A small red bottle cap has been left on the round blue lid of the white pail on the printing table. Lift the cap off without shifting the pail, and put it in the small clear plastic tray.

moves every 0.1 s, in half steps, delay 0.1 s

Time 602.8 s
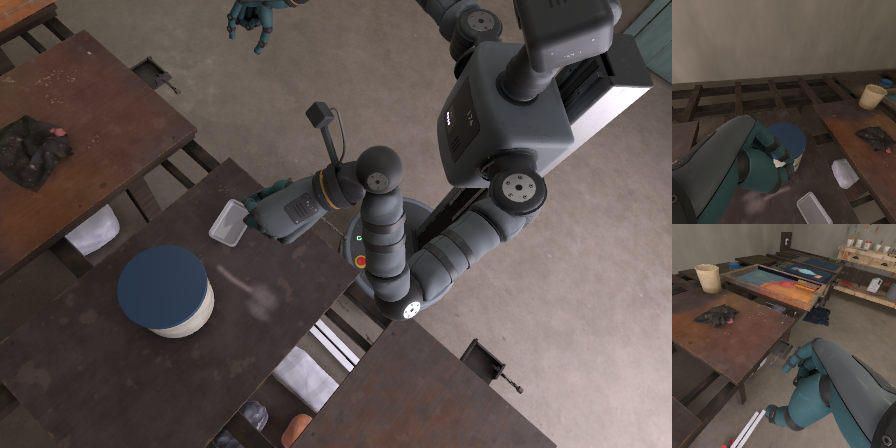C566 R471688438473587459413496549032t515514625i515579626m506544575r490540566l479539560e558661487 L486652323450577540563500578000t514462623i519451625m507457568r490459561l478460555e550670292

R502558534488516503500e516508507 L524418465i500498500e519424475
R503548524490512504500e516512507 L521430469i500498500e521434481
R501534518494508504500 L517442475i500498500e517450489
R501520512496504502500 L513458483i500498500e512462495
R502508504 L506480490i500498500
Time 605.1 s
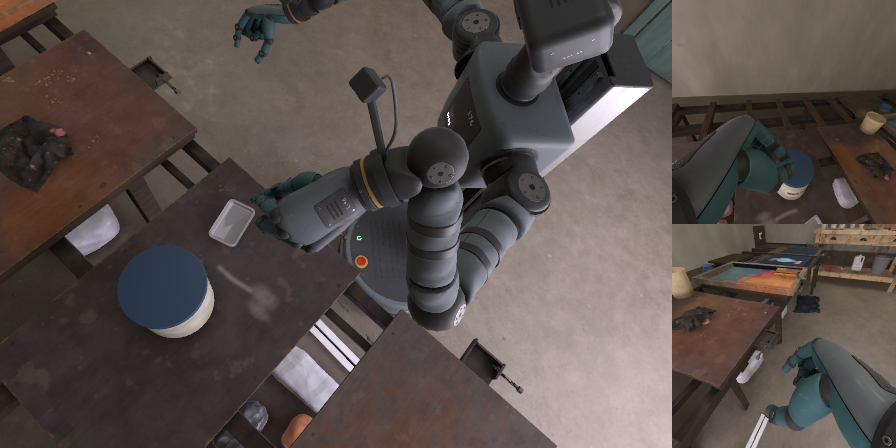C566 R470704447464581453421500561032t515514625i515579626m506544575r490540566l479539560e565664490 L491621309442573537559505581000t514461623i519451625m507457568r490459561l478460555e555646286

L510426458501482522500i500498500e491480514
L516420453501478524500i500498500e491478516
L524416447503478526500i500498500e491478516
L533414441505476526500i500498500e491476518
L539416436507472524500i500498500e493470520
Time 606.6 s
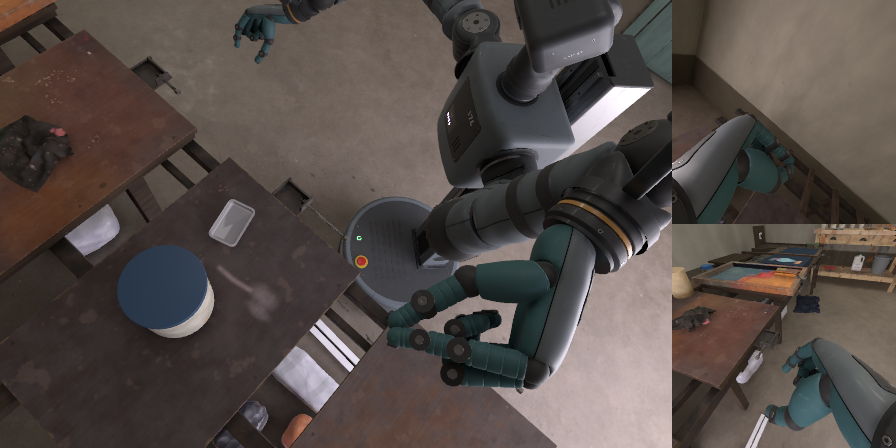C566 R470704447464581453421500561032t515514625i515579626m506544575r490540566l479539560e565664490 L522573262408538493489493599000t514461623i519451625m507457568r490459561l478460555e554618304

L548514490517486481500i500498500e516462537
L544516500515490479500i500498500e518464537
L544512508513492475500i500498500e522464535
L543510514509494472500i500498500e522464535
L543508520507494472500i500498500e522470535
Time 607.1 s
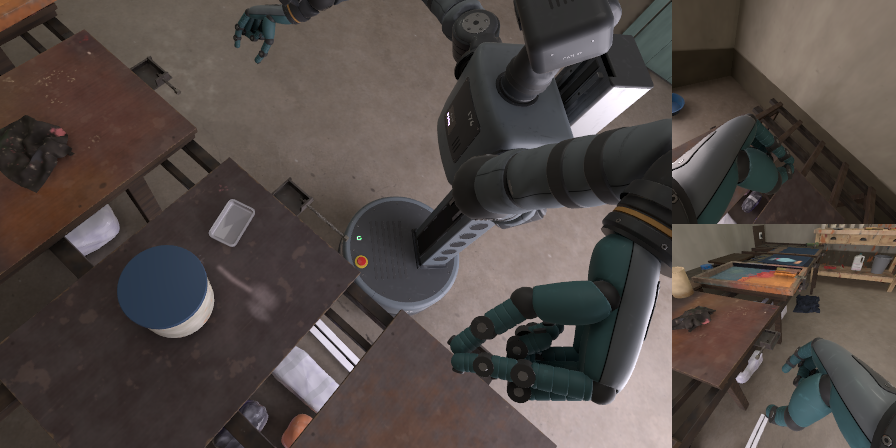C566 R470704447464581453421500561032t515514625i515579626m506544575r490540566l479539560e565664490 L534577260418556490476481595000t514461623i519451625m507457568r490459561l478460555e560607313

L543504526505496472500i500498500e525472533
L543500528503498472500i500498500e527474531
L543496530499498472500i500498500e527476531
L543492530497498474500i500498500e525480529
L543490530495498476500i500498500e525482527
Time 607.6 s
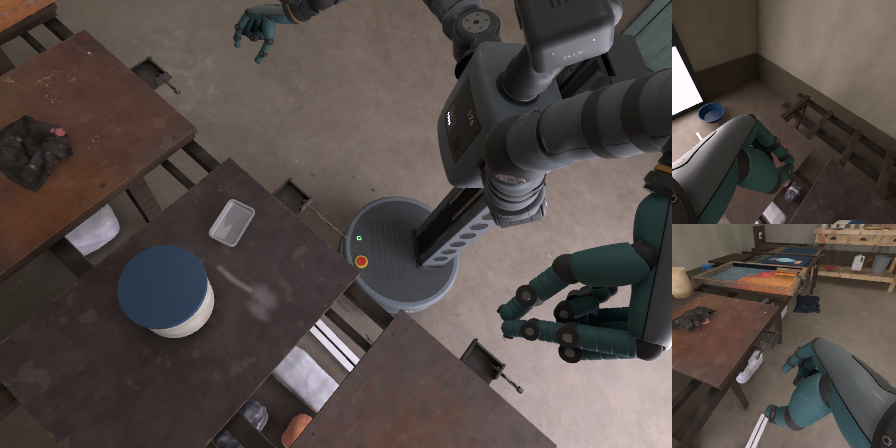C566 R470704447464581453421500561032t515514625i515579626m506544575r490540566l479539560e565664490 L546579267436576490469485594000t514461623i519451625m507457568r490459561l478460555e567599323

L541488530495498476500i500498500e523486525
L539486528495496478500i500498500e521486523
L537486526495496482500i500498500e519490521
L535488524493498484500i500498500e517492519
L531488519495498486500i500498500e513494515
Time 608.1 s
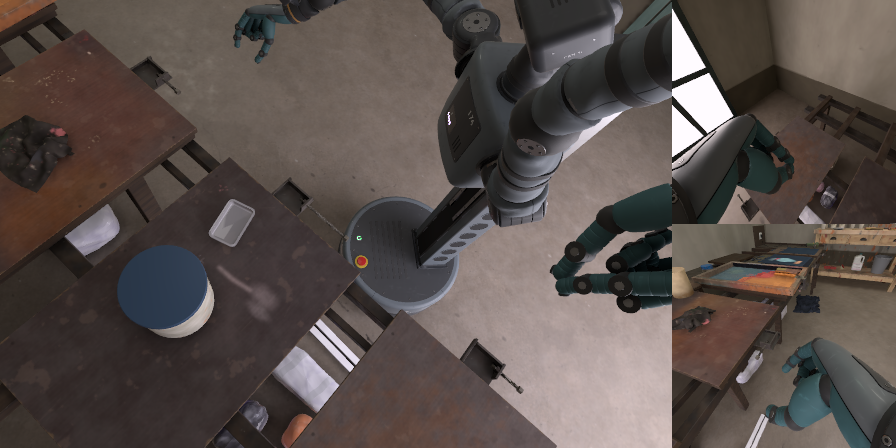C566 R470704447464581453421500561032t515514625i515579626m506544575r490540566l479539560e565664490 L557575276453587485465497593000t514461623i519451625m507457568r490459561l478460555e574595330

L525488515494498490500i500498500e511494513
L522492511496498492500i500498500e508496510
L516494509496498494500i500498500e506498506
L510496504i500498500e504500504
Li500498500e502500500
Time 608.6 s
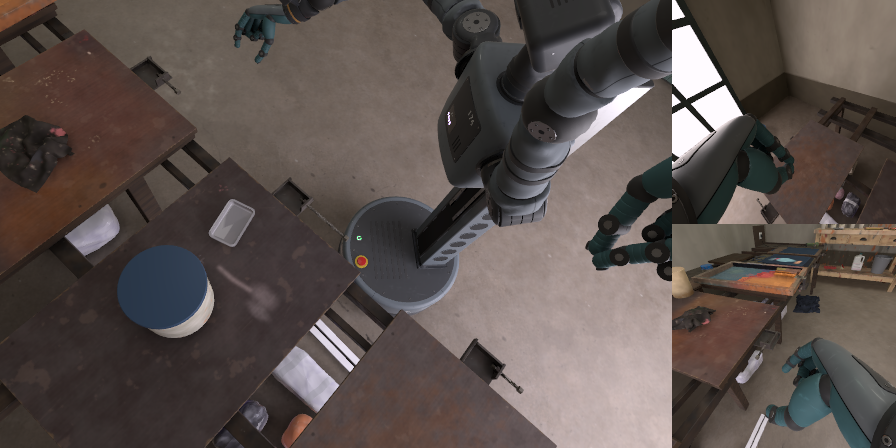C566 R470704447464581453421500561032t515514625i515579626m506544575r490540566l479539560e565664490 L563573280463590480463506593000t514461623i519451625m507457568r490459561l478460555e577593333

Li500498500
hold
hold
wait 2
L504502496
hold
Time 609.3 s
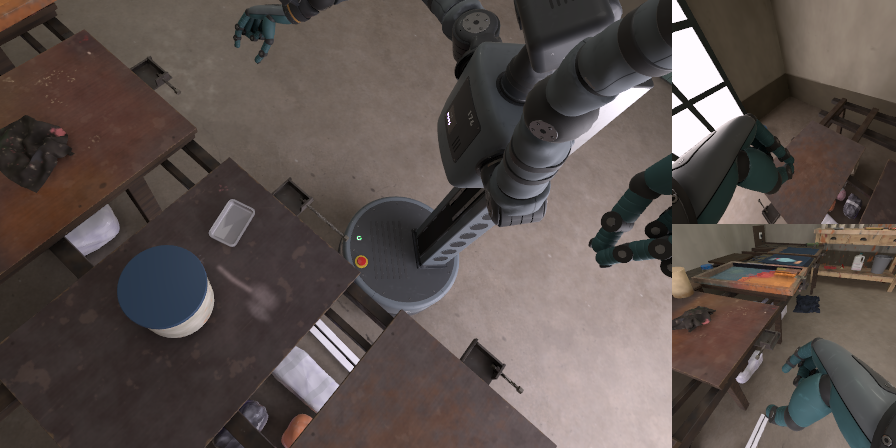C566 R470704447464581453421500561032t515514625i515579626m506544575r490540566l479539560e565664490 L564573280463590479463506593000t514461623i519451625m507457568r490459561l478460555e578593333

hold
hold
R502500498 L504504498
R502506498e498508500 L504508498e496508500
R502514498e498516500 L502514498e502514496
R502520500e498524500 L502522496e502520496
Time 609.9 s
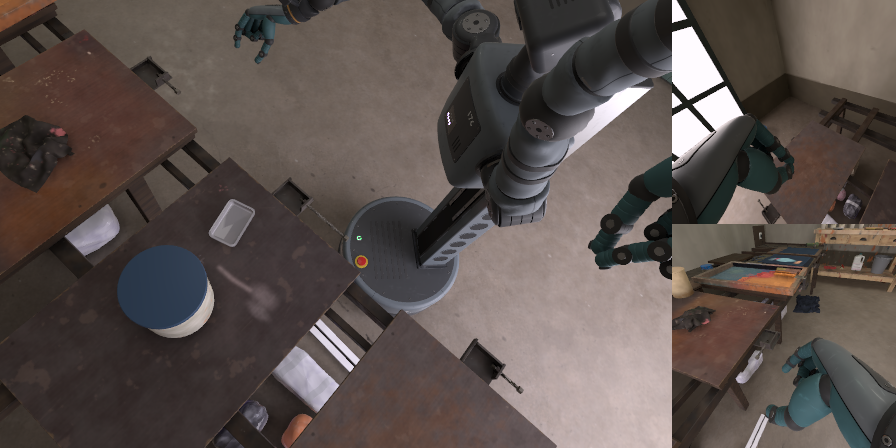C566 R470704447464581453421500561032t515514625i515579626m506544575r490540566l479539560e565665490 L564573280463590479463506593000t514461623i519451625m507457568r490459561l478460555e577594334

R502522500e498528500 L502526496e500526498
R502530498e498534500 L504532498e498532498
R502536498e498540498 L504540498e496538500
R502542498e498542500 L502546498e492544504
R502546498e498544498 L502550498e486546509
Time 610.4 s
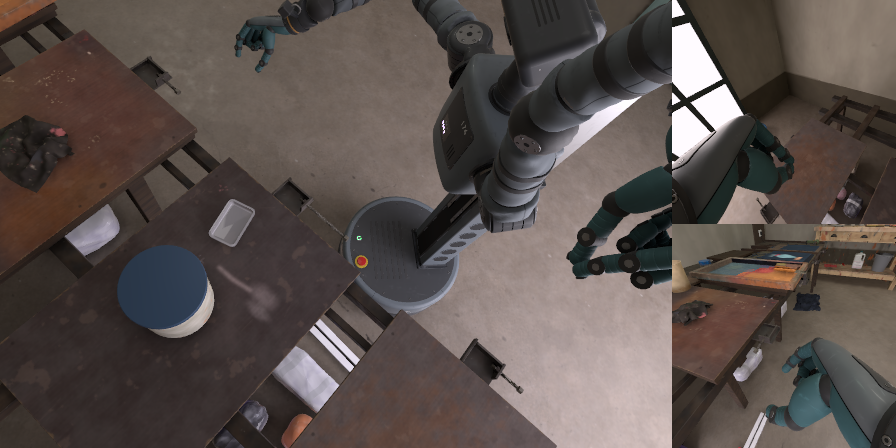C566 R470713447464581453421500561032t515514625i515579626m506544575r490540566l479539560e565673490 L564582280463590479463506593000t514461623i519451625m507457568r490459561l478460555e577602333

R502548500e498544498 L504552498e481548511
R502546498e498544498 L504548498e490546508
R502540498e498542498 L502542498e500542500
R502540498e498544498 L504542498e500542498
R502540498e498544500 L504542498e498542498
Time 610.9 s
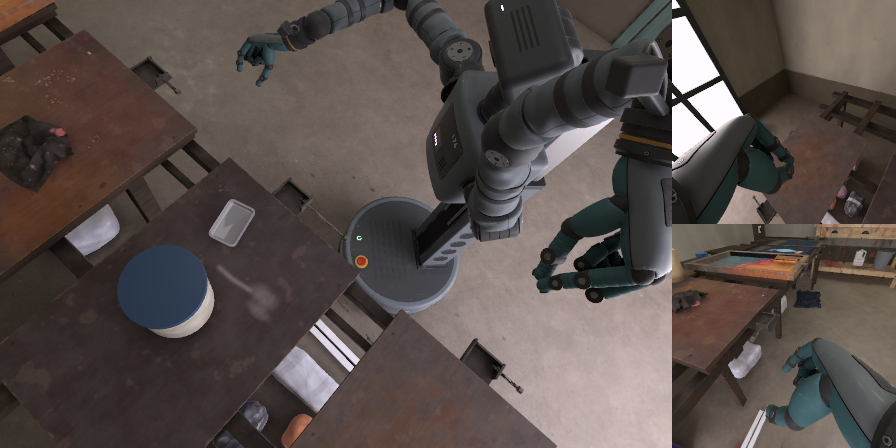C566 R470726447464581453421500561032t515514625i515579626m506544575r490540566l479539560e565685490 L564595280463590479463506593000t514461623i519451625m507457568r490459561l478460555e574615336

R502540498e498542498 L502542498e498542500
R502540498e498542500 L502542498e498542500
R502538500e498542500 L502540498e502540498
R502538500e498542500 L502542498e500540498
R502542498e498542498 L504544496e496544500
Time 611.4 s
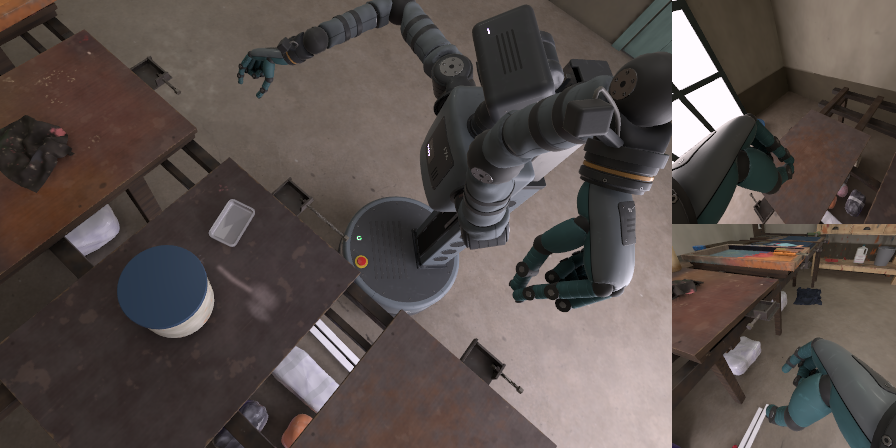C566 R470737447464581453421500561032t515514625i515579626m506544575r490540566l479539560e565697490 L564606280463590479463506593000t514461623i519451625m507457568r490459561l478460555e574626335

R500540498e498542498 L502542498e498542500
R500536498e498542498 L502540498e502540496
R502538498e498544500 L504542498e500542498
R502544498e498544500 L504546498e496544502
R502542500e498544500 L502544498e500542500
